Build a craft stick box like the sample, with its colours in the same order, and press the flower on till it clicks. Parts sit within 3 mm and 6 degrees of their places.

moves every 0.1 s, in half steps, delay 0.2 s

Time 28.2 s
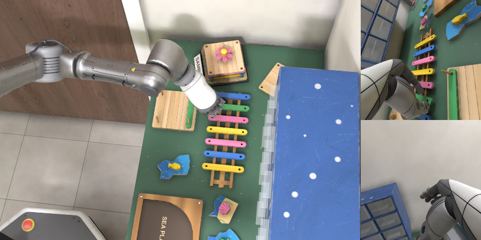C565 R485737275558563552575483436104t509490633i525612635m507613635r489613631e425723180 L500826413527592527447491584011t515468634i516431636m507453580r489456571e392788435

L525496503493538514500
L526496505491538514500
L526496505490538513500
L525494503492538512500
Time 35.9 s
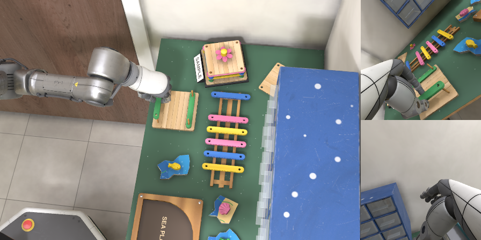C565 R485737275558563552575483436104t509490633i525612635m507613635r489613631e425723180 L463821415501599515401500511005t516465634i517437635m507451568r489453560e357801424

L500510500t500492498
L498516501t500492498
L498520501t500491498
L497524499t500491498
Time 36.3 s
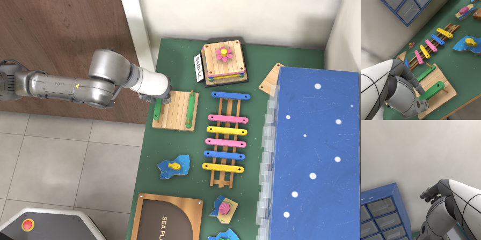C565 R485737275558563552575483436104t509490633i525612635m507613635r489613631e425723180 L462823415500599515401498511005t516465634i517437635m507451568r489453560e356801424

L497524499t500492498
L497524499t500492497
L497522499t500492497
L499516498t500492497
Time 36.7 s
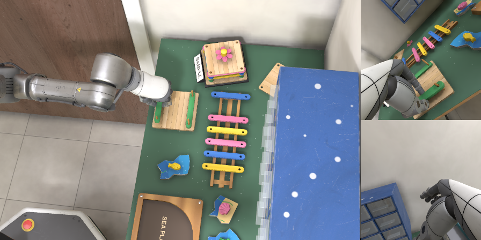C565 R485737275558563552575483436104t509490633i525612635m507613635r489613631e425723180 L462828415500599515401498510005t516464634i517437635m507451568r489453560e355802422

L500510500t500492498
Lt500492498
Lt500492498i501507498
Lt500491497
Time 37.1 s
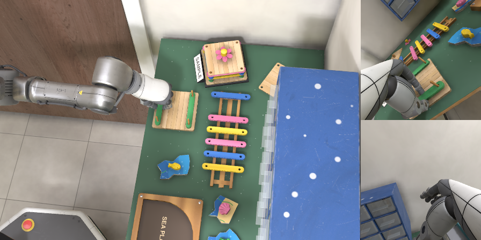C565 R485737275558562552575483436104t509490633i525612635m507613635r489613631e425723180 L463831415500599515401499511005t516465634i517437635m507451568r489453560e354803421

Lt500491497
Lt500495499i501503499
Lt500500501i500501500
Lt500501500i500499500
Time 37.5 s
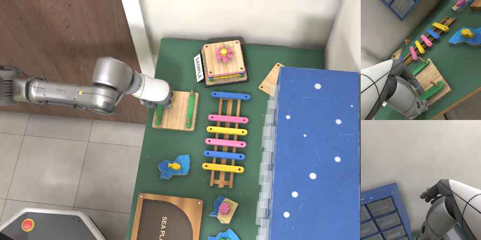C565 R485737275558562552575483436104t509490633i525612635m507613635r489613631e425723180 L463831415500599515401499511005t516465634i517437635m507451568r489453560e354803421

hold
Lt500500499i500498500
Lt500501500
Lt500501500i499496500
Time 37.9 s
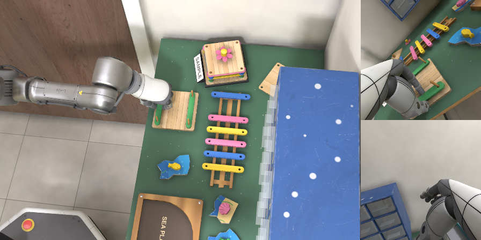C565 R485737275558562552575483436104t509490633i525612635m507613635r489613631e425723180 L462831415500599515401499510007t516467634i517437635m507451568r489453560e354803421

Lt500501500
L498494501
L498484501t500499500i499496501
L499476498502504499500i499497501m500500502r500501502
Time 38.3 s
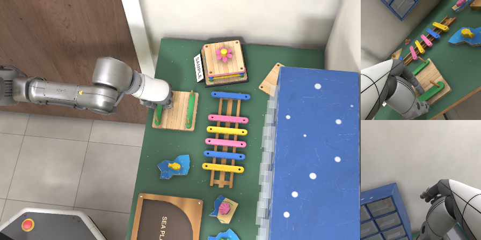C565 R485737275558563552575483436104t509490633i525612635m507613635r489613631e425723180 L462831415500599515401499511010t516468634i517434635m507451568r489453560e354803421

L501472493501510497500i500498500m500502504r500503506
L509476486501520497500m500502508r500503507
L518488475502530495500t500501500m500501504r500502507
L527496465504538494500m500500502r500501505
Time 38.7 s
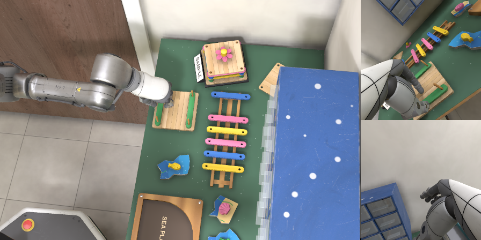C565 R485737275558562552575483436104t509490633i525612635m507613635r489613631e425723180 L463826414502599516402500517009t516467634i517431635m507453572r489456565e355801424

L533500459504542494500m500500502e534486521
L537498453502542495500r500500502
L539498452502540495500
L537498453502540495500m500500502
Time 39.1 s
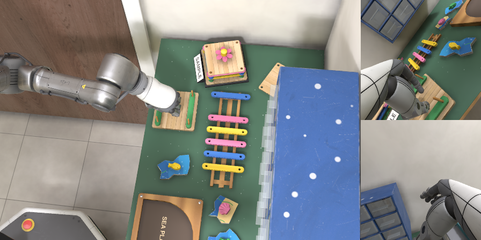C565 R485737275558563552575483436104t509490633i525612635m507613635r489613631e425723180 L471826406511598517410502544010t516468634i517431635m507453576r489457570e361798429

L538498455502540495500m500500502
L538498455502542495500m499500502
L539498452501542493500m499500502
L539496452503540492500m500500502
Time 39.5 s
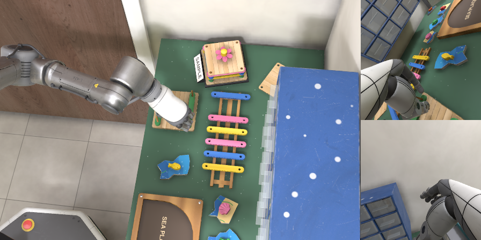C565 R485737275558563552575483436104t509490633i525612635m507613635r489613631e425723180 L479826397518597515426503568010t516468634i517431635m507453578r489457571e372794434

L537498453504540494500
L538498455502540495500
L538498455502542495500m500499501e567482501
L540496454502542495500
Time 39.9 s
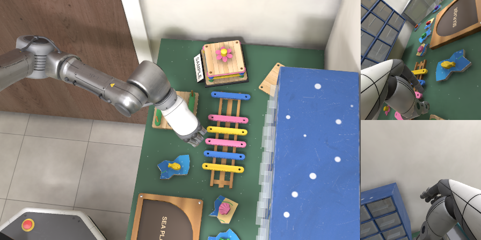C565 R485737275558563552575483436104t509490633i525612635m507613635r489613631e425723180 L487826387526596512449504586010t516468634i517431635m507454579r489457571e384789437

L538496455502540495500
L538496455502540495500
L538498455504540494500
L539498457504540494500
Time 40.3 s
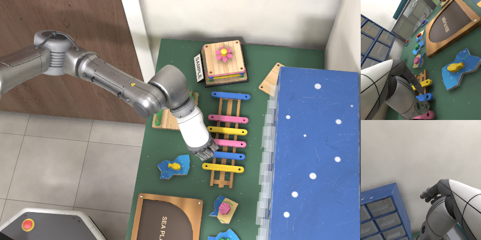C565 R485737275558563552575483436104t509490633i525612635m507613635r489613631e425723180 L496826378532595505476503597010t516468634i517431635m507453580r489457571e397785436

L536498460502540495500
L528496467502538495500
L517496478502532495500
L508496488501522497500
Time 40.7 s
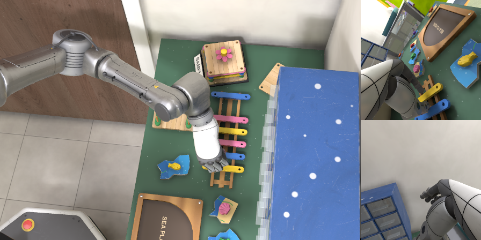C565 R485737275558563552575483436104t509490633i525612635m507613635r489613631e425723180 L504826369536593498504501600010t516468634i517431635m507453580r489457571e411781432

L502498495
hold
hold
hold
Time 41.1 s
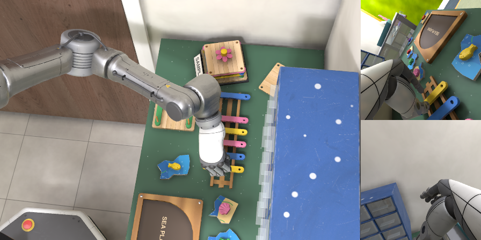C565 R485737275558563552575483436104t509490633i525612635m507613635r489613631e425723180 L505826367537593495514500599010t516468634i517431635m507453580r489457571e414780431

L498506501
L499514503
L498520501
L498518501
L497514499
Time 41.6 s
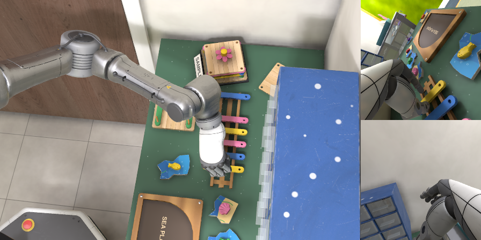C565 R485737275558563552575483436104t509490633i525612635m507613635r489613631e425723180 L505828368537593495514500599010t516468634i517431635m507453580r489457571e414781430

L497510499
hold
hold
hold
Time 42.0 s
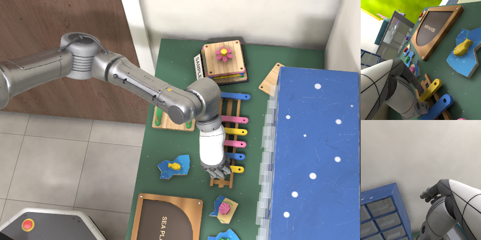C565 R485737275558563552575483436104t509490633i525612635m507613635r489613631e425723180 L505831368537593495514500599010t516468634i517431635m507453580r489457571e413781430

Le498518484
Le491542462
Le487558445
Le489558435
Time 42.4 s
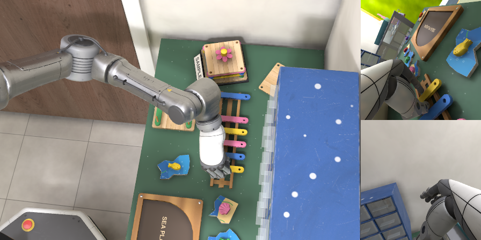C565 R485737275558563552575483436104t509490633i525612635m507613635r489613631e425723180 L505831368537593495514500599011t516468634i517431635m507453580r489457571e412785427

Le491554430
Le495546435
hold
hold
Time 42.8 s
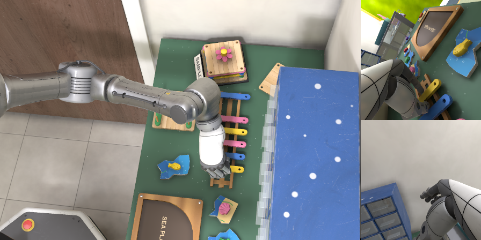C565 R485737275558563552575483436104t509490633i525612635m507613635r489613631e425723180 L505831368537593494514501599011t516468634i517431635m507453580r489457571e410796414

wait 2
Lt500499500i500501500
Lt501496500i500503500
hold
Li500504500
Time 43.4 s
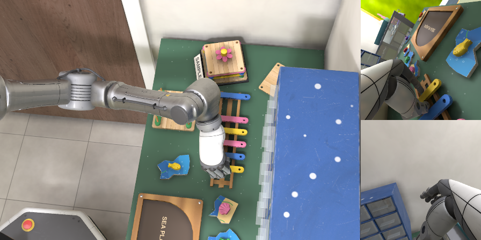C565 R485737275558562552575483436104t509490633i525612635m507613635r489613631e425723180 L505831368537593495514500599010t516468634i517431635m507453580r489457571e410797413

Lt500497500i500504500
Li500504500
Lt500499499i500502499
Lt500494498i501506498m500500497r500500498
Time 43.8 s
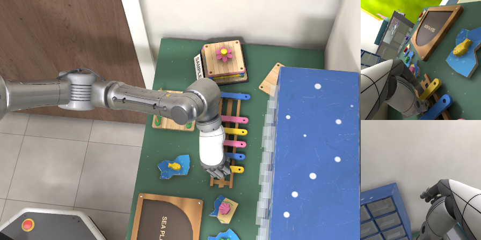C565 R485737275558562552575483436104t509490633i525612635m507613635r489613631e425723180 L505831368537593495514500599005t516464634i517434636m507453580r489457571e410797413

L498494501t500492498i501507498r500500497
L498484501t500492498m500500496r500500497
L494468507t500492498i501507498m500500497r500500497
L487450520t500492498i501508498m500500497r500500497
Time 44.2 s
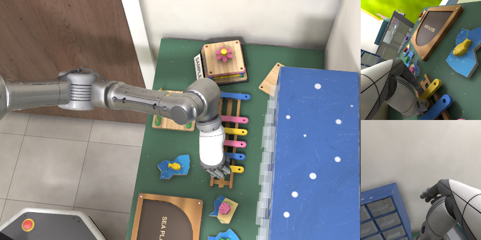C565 R485737275558563552575483436104t509490633i525612635m507613635r489613631e425723180 L505830368537593495514500599004t516464634i517435635m507453578r489456569e410797413

L475446540t500492498m500500497r500500497e488488529
L462458567t500492498m500500497r500499497e469490541
L451478587500500500500e453490549
L445490600t500492498m500500497r500499497e442486554
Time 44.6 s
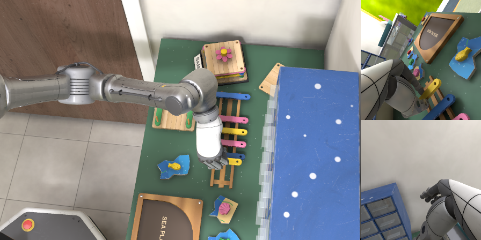C565 R485737275558562552575483437104t509490633i525612635m507613635r489613631e425723180 L502821373537593495513500599004t516463634i517436636m507452574r489456565e407795419

L442498603
L442500603t500492498m500500497r500499497
L444500602
L444498602500498500500t500492498m500499497r500499499
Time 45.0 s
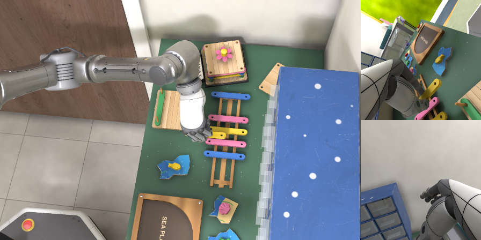C565 R485737275558562552575483437104t509490633i525612635m507613635r489613631e425723180 L491820394538592495513500599004t516464634i517436636m507452571r489455562e394792430

L443498600e446482537
L445498593e454482529
L454498579
L468498556
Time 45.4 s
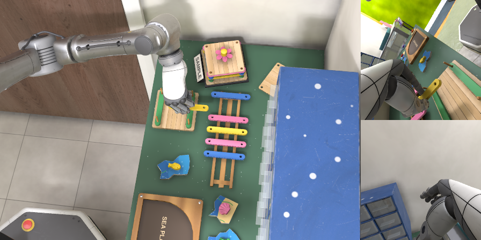C565 R485737275558562552575483437104t509490633i525612635m507613635r489613631e425723180 L480820415538592495513500599004t516464634i517436636m507451568r489454561e381788438

L480500532
L492498512
hold
hold
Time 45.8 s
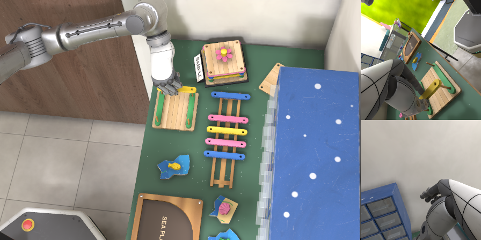C565 R485737275558563552575483436104t509490633i525612635m507613635r489613631e425723180 L474820425538592495512500599004t516464634i517436636m507451568r489454561e377786441

hold
L499500498499500503500
L500502500499502503500
L500502500499502503500
